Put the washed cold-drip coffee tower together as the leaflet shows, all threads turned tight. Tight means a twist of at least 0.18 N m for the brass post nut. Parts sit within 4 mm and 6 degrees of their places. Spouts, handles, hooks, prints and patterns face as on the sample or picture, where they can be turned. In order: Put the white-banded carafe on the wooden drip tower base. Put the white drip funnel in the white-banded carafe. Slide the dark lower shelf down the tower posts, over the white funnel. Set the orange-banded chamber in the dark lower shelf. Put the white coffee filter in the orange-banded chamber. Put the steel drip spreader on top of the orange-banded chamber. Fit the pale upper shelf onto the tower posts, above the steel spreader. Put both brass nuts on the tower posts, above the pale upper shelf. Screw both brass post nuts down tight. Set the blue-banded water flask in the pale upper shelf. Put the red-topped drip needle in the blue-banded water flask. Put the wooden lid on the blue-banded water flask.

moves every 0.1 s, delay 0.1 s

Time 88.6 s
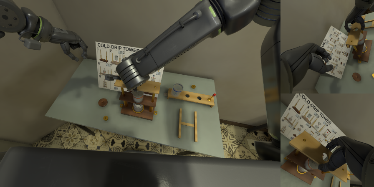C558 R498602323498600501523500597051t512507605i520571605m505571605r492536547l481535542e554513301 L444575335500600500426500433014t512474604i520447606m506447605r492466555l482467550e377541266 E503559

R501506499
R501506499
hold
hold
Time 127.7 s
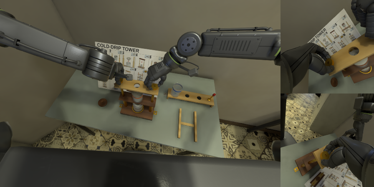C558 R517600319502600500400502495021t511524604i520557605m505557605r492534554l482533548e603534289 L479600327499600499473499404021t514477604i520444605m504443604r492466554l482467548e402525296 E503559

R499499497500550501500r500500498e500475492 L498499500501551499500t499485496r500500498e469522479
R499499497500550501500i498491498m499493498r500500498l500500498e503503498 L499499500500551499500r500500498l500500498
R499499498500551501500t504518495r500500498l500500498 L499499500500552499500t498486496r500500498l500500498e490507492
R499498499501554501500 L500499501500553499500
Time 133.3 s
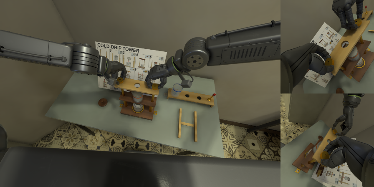C558 R517600318502600500410502543020t511524604i520557605m505557605r492534551l482534546e602525287 L479600327499600499429498430021t514476604i520443605m506443605r492466551l482466546e395529291 E503559

R500499500501551501500 L500499500501550499500e493514497
R499499500502553501500m500491497r500500498l500500498 L500499500501551498500r500499498l500500498e494529503
R499499500502550501500 L500499500500548498500
R499499501501540501500e476502518 L500499500499540498500
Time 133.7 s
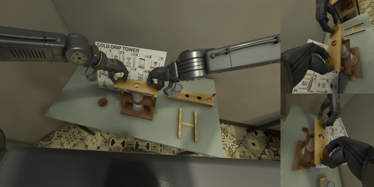C558 R517600318501600500444501583020t511524604i521557605m505557605r492534549l482534544e599530291 L478600328498600501403499474021t514477604i520443605m505443605r492466549l482467544e393535291 E503559

R500499501501531500500r500501499l500501499 L501499500499530499500r500499498l500499499
R500499500501525500500e479493512 L501499499500524499500
R500499499500522500500e477489510 L500499499500522499500
R500499499500521499500e475484509 L500499499500522500500t498485495r500499499l500499500
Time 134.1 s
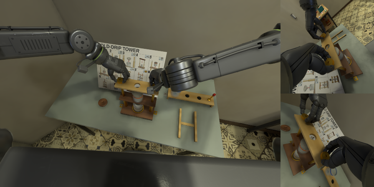C558 R517600318500600500481500598020t511523604i521556605m505556605r492534548l482535543e592528296 L479600328500600501401500514021t514477604i519444605m505444605r492465547l482466543e395540294 E503559

R500499499500526499500t504516495r500501499e465475509 L500499500500527500500
R500499499500539499500e445462509 L500499499500539501500e523506521
R500499499500552500500e427452504 L500499499499552500500e534503527
R500499500500560499500e416449496 L501499499499560500500e544493531
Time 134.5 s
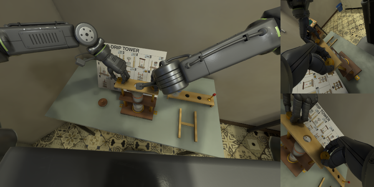C558 R517600318500600500514500599020t512523604i521556605m505556605r492535547l482535543e576516299 L478600328499600501411499546021t514477604i519444605m505444605r492464547l481465543e401542300 E503559

R501498499501556499500e424458490 L501499499499555500500e545485527
R501498499501537499500 L501498499499536500500
R501498499501518500500
Re492496498
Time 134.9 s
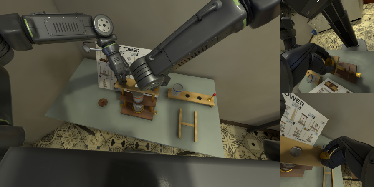C558 R517600318501600500565500576020t512523604i521556605m505556605r492535547l482535543e557506296 L479600327500600500450500586021t513477604i519444605m505443605r492464547l481465543e413538306 E503559

hold
hold
hold
hold
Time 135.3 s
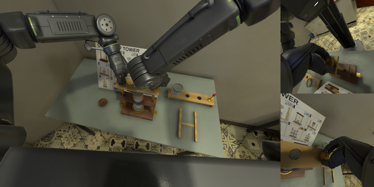C558 R517600318500600500567500574020t513523604i521556605m505556605r492535547l482535543e556505296 L479600327500600500451500587021t513477604i519445605m505444605r492464547l481465543e413538306 E503559

hold
hold
L502498498
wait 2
Rt501510497i498495499m500496498r500501500 L502498499501501500500t499490498i500504499m500505499e504494501
R501499499500497500500t500502500i500499500m500499500r500501500 L502498499501497500500t500498500i500501500m500501500e502494500
R501499499500478500500t500499500i500501500m500501500r500499500 L502498499501478500500t500501500i500499500m500499500e487492491
R501499499500455500500t500499500i501501500m500501500r500499500e535501497 L501498498500455500500t500501500i500498500m500498500
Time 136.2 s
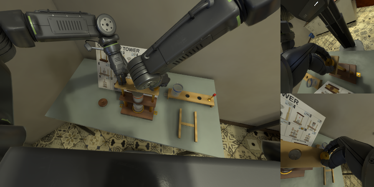C558 R517600318501600500565500576022t512522604i521557605m505556605r492536547l482535543e557505295 L479600327500600500449500586023t513479605i520444605m505443605r492464547l481465543e412536306 E503559

R501499499500439500500t500499500i500502500m500502500e554505495 L501499498500439500500t500501500i500497500m500497500
R501499498500433500500t500498500i500503500m500503500 L501499498500433500500t500502500i500497500m500497500
R501500497500431500500t499497500i500504500m500504500e578525489 L501500499500431500500t500503500i500497500e466486470
R502500497500432500500t499497500e583539487 L501499499501432499500r500500501l500500501
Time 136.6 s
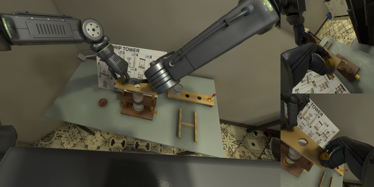C558 R517600319501600500502500600027t513519605i521559605m505559605r492535547l482535543e577507293 L479600327498600501406498533028t513480604i520441605m505440605r492464547l481465543e400532296 E503559

R502500499500440501500i500502500r500500502l500500501e573543486 L502498499501440498500t500502500i500498500m500499500r500501503l501502502e493466480
R503499500501450501500t500499500i499501500m500501500l500499503e553534486 L502497498501450498500m500499500l501502503
R502499500500456501500i499501500r500499505 L501498497500457498500t500501500r500503503l500501502e511467493
R501499499500461501500r500499503l501499504e510496490 L500499497499462499500r500501504l500500502e502491497
